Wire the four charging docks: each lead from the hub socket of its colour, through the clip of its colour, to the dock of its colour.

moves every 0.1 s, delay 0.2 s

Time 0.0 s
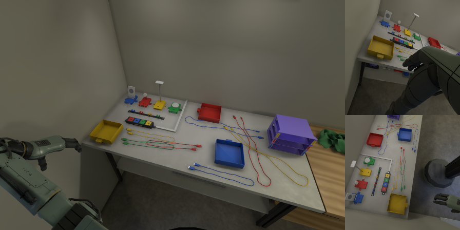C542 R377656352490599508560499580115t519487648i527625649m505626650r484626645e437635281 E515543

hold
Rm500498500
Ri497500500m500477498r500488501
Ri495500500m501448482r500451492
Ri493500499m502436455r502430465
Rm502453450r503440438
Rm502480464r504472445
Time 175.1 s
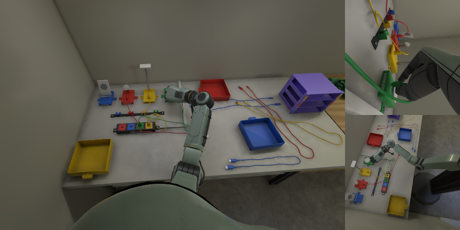C551 R499669421485563576404473503001t518542649i521570651m508553577r486551568e514652299 E483551

R501501499
hold
R502500499
R502501499
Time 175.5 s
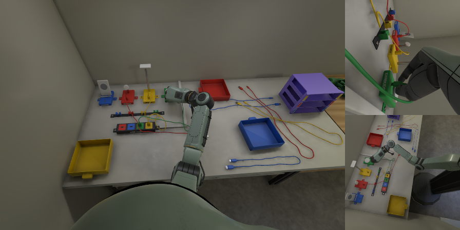C551 R499669421485563576404473503001t518542649i521570651m508553577r486551568e515652299 E483551

R501501499
R500501499
R500501500499500500500
R499500502493500498500
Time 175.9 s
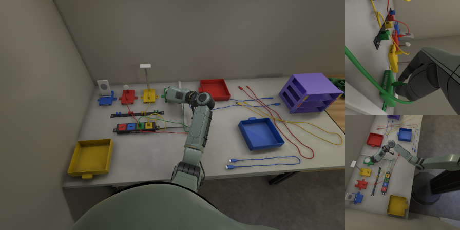C551 R500669421485563576404473503001t518542649i521570651m508553577r486551568e515653298 E483551

R498499505487500497500
R498499507484495496500
R499499507484491496500
R499500507484493496500t502510497i501490497
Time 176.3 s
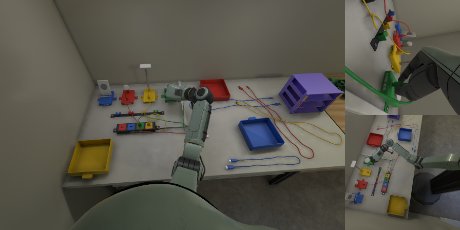C551 R499669422485575565403478504001t518542649i521569651m508553577r486551568e516647307 E483551

R498500506484497496500
R498501503490500497500t503512497i502488497m500501499
R499501501497502499500t503513496i502487496
Rt503511497i502488496r500500499
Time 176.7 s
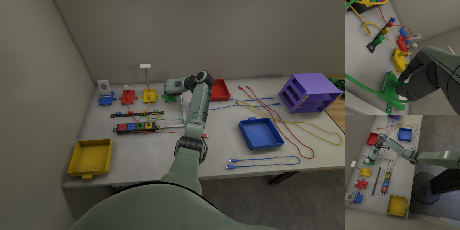C551 R499669423486587547401483502000t518542649i521570651m508554577r486551568e517636318 E483551

Rt502510498i502489497
Rt502509498i502490497
hold
Rt502511497i501488497
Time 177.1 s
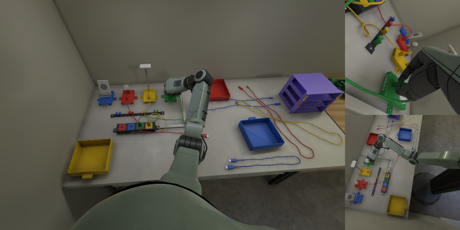C551 R499669423487587547401483503001t518542649i522570651m508554576r486551567e517636318 E483551

R500501500
Rt502513496i502486495
Rt503515496i503484495
Rt503517495i503483494
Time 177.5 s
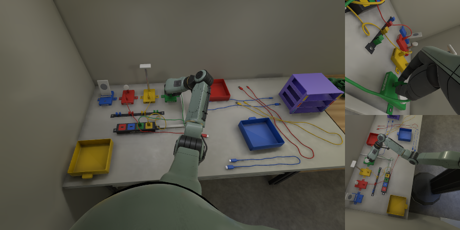C551 R499669423487587547401483503001t518542649i521569651m508554576r486551567e517637318 E483551

Rt503519494i503482493
Ri503481493
hold
hold
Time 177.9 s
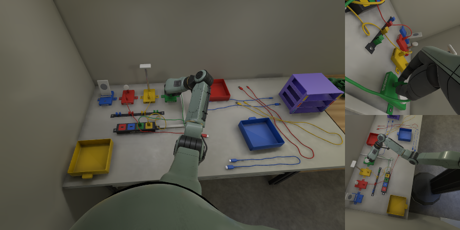C551 R499669423487587547401483503000t517542649i522569651m508554576r486551567e517637318 E483551

hold
hold
R500502501499496500500t505522493i503479492
R500503502499493500500t506525491i504475490
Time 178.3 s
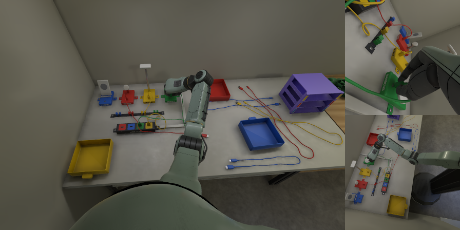C551 R499669423487587547401483503000t516542649i522569651m508554576r486551567e517637318 E483551

R500503501500498500500t506526491i504474490
R499503500500504500500
R499503499500506500500
R499504498500506500500
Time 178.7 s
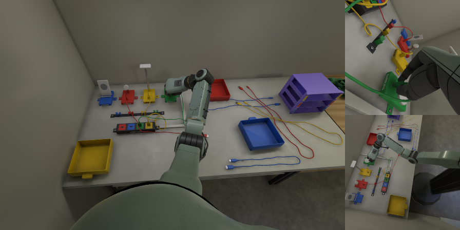C551 R498670423486587547401483501000t515543649i521569651m508554576r486551567e517635319 E483551

R500504499500504500500
R502504500
R502504502500498500500
R502504503500495500500
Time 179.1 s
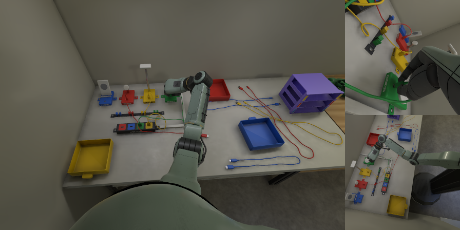C551 R499670423488587548402483506000t514544649i521570651m508554576r486551567e516638316 E483551

R502504503499493500500
R501504502499494500500
R500505501
R499505499500502499500
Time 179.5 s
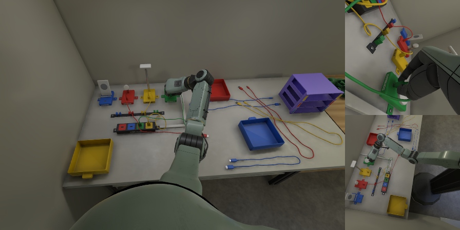C551 R499670424484587546402483498000t514544649i522570652m508554576r486551567e518634320 E483551

R499505499500506499500
R500505499500506500500
R501505499499499500500
R503505500499493500500
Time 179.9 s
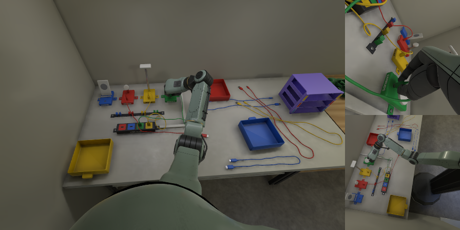C551 R498670423487587548401483503000t514544648i522570652m508554576r486551567e517637317 E483551

R503506502500497500500
R501506502500503500500
hold
R500506501
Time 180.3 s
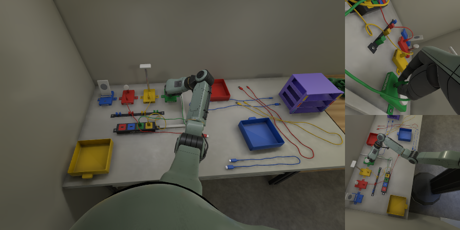C551 R499670423485587547401483500000t514545648i522570652m508554576r486551567e517636319 E483551

R501506501499501500500
R501506501
hold
hold
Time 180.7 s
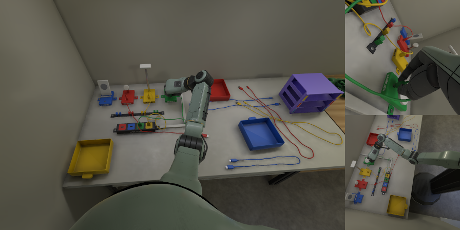C551 R498670423485587547402483501000t513545648i522570652m508554576r486551567e517636318 E483551

R501503503492499500500
R501501505485498500500
R501502505485497500500
R501502503486497500500i505472488
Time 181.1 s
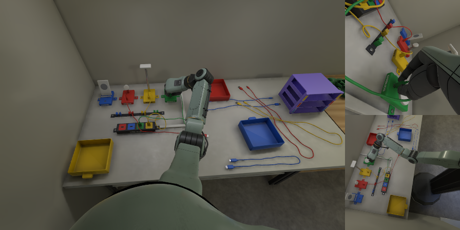C551 R499670424485591537402483502000t513545648i522570652m508554576r486551567e518629324 E483552

R501502501489498499500
R500503500494499499500
R500503500
hold
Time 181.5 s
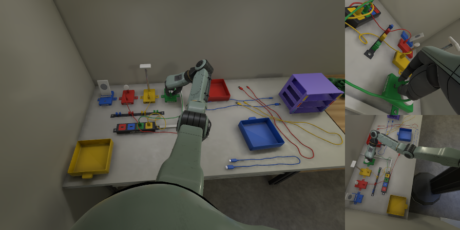C551 R499670424484596523401483501000t513545648i521570651m508554576r486551567e519617332 E483551

hold
R500504499t509527490i506470488
R500505499t509529489i506468486
R500506499499501500500
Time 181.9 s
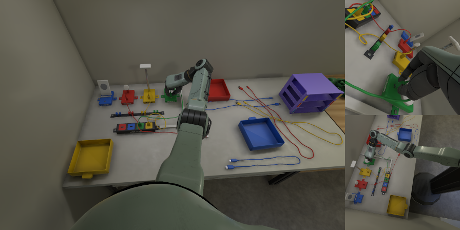C551 R499670424484596523401483501000t513545648i521570651m508554576r486551567e519616332 E483551

R500507499499502500500
R500508499500502500500
R501508499500502500500
R501510499499503500500
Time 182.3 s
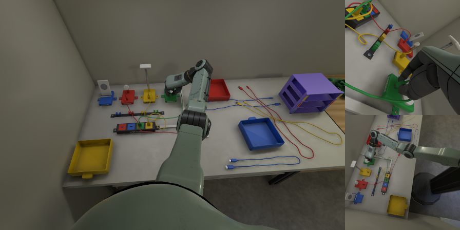C551 R499670424484596523401483503000t511546648i522570652m508554576r486551567e519618331 E483551

R501511499
R501512499
hold
hold
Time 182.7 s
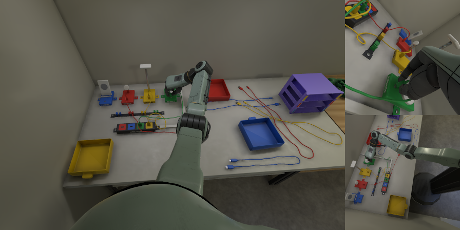C551 R499671424485596524402483506000t510547647i522570652m508554576r486551567e519620331 E483551

R500508499
R500505499
R500503499
R500501499
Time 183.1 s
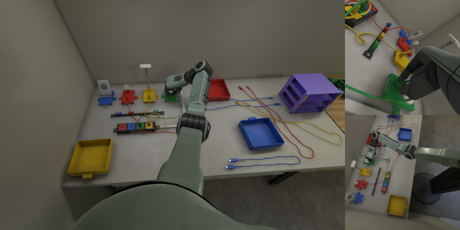C551 R499670424485596524402483506000t510547647i522570652m508554576r486551567e519620330 E483551

R500501500
R500501500
R500501500500501500500
hold
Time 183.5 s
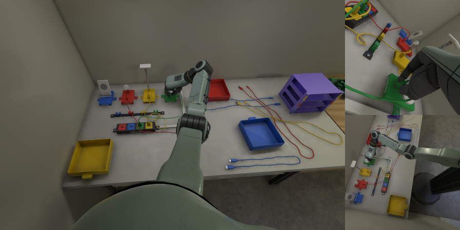C551 R499670424485596523402483506000t510547647i522570652m508554576r486551567e519620330 E483551

hold
Rt512525491i505469487
Rt512521493i504473489
Rt511519494i503475491
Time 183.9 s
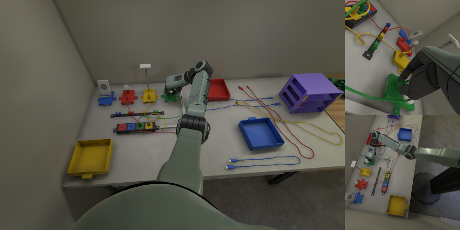C551 R499670424485596523402483507000t510547647i522570652m508554576r486551567e518621329 E483551

Rt511518495i504477492
R500499500t511517495i504478492
R499497500t511516495
R498494500500500499500t510514496i503482494
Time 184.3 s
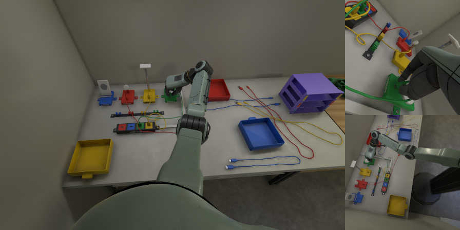C551 R499670423485596523402483507000t511545648i521570652m508554576r486551567e518621329 E483551

R496491498501499498500t508511498i501487496m500500499
R490492494502498493500t507510498i501489497m500499500r500500501
R483495491502498489500m500499501
R482497491502498490500t504512497i502488496
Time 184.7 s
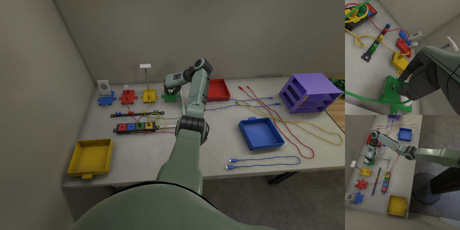C551 R496667422490596525401488505001t515542649i521569652m508554576r486551567e516624328 E483551

R486498493502498492500t503514496i502486495
R493499496502499495500t503511497i502489497
Rm500500501r500500501
hold
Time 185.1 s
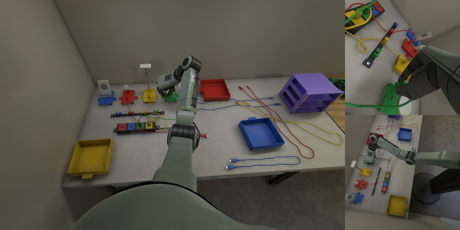C551 R491666419501596528400500503000t516542650i521569651m508553577r486551568e510630325 E483551

R500500500499500501500
hold
R500500500500500500500
R500500500501500500500
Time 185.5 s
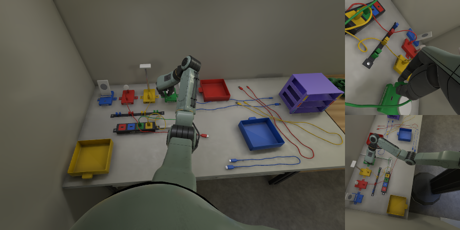C551 R491666419501596527400500503000t516542649i522569652m508553578r486551569e510629325 E483551

R502501500504501501500
R505501500507502503500
R507502499511502505500
R508502500515502506500
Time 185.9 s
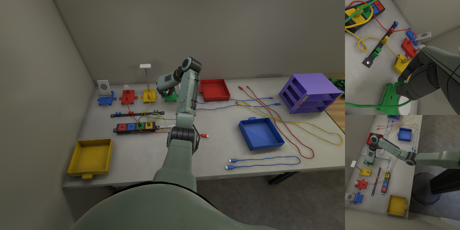C551 R492666419499594533400498504000t516542649i522569652m508553578r486551569e511633322 E483551

R508503500517503507500t503512497i502487496
R509503500517503507500t502511497i501489496
R509503500516503507500t502512497i501487496
R509503500515503507500i501488496
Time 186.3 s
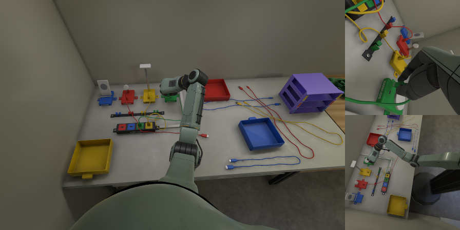C551 R496667420492583555401486506000t516542649i522569652m508553578r486551569e513644311 E483551

R506505500513502505500t503513497i502487496
R504506500509502503500t504514496i503486495m500500499r500500499
R502506500504501502500t504511497i502489497
R501506500t503511497r500499500
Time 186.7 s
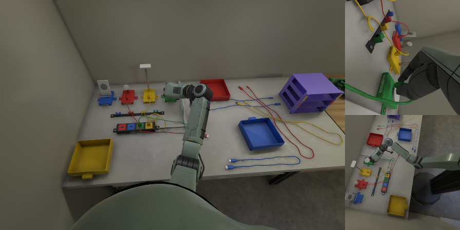C551 R498668421488571570403477507000t515542650i522569651m508553578r486551569e514650302 E483551

Rm500500501
R500502500r500500501
Rt504511498r500500501
hold
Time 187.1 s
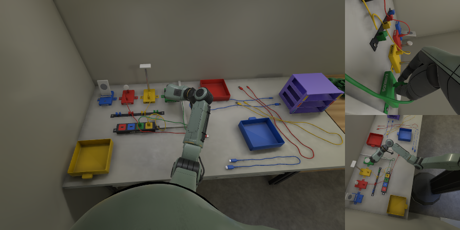C551 R499670421487570570403476507000t516542649i522569652m509553578r486551569e514650302 E483551

hold
R500501500
hold
R500501499
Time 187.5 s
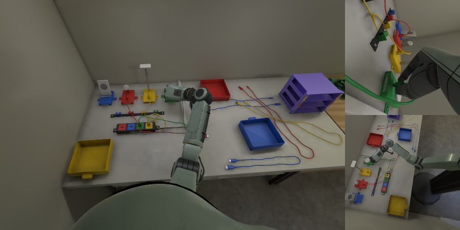C551 R499670421488570570403476507000t516542650i522569652m508553578r486551570e514650302 E483551

R501501499
hold
R502501499
hold
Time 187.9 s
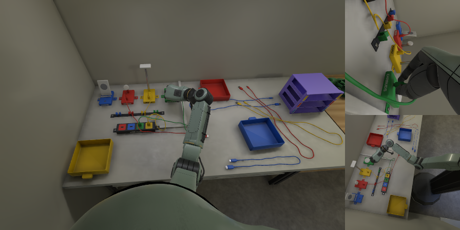C551 R499670421487570570403476506000t516542650i522569652m508553578r486551570e514651301 E483551

R502501499
Rt503511497m500500501
R500501500
R499501502496501498500t503513496i502486496m500500499r500500499
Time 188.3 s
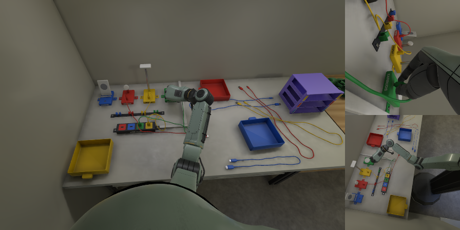C551 R500670421487570570403476506001t517542650i522570652m508553578r486551570e515651301 E483551

R499500504491501497500t503514496i502485495r500501499
R498500506489497496500i502486496m500500498r500501498
R498501506489492496500t503512497i502487496r500500499
R499501505489494496500t504513497i502486496
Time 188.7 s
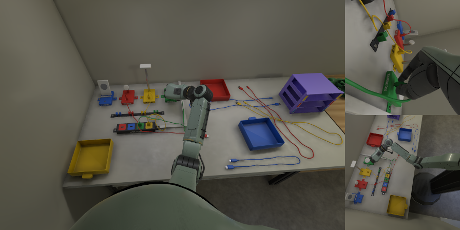C551 R499670422489577562402481507000t517542650i522570652m509553577r486551568e515647307 E483551

R498501504489498496500t504514496i502484495
R498502503493501497500t504516496i502483495r500501500
R499503502498502499500t504517495i503482494m500501499
R499503500t505518494i503481493
